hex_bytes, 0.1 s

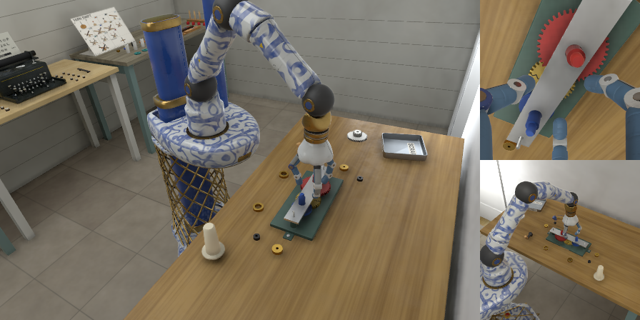R 152 592 716, 0 100 0, 86 0 -52, 61, tips 0 -39 147, 34 19 147, -33 19 147. Base. Camera 1504, -5 57 82, 100 8 0

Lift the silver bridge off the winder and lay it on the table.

7FF80085680080080093E80080E8077E87FB8078107F4803800800800
